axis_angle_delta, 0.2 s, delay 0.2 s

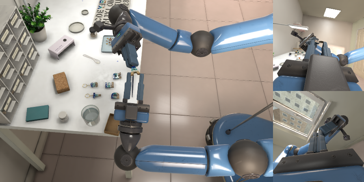R 682 -126 288, -8 100 2, 62 7 -79, 3. L 678 -83 275, -20 -81 55, -98 21 -4, 24. Camera 730 325 798, -8 -57 -82, -99 13 1

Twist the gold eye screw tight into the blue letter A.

right position: -0.1 -0.1 0.0; rotation: -0.42 -0.76 -0.49 0.1; gripper: 2.9
left position: 0.0 0.0 0.0; rotation: -0.78 -0.41 -0.47 0.2; gripper: 0.0
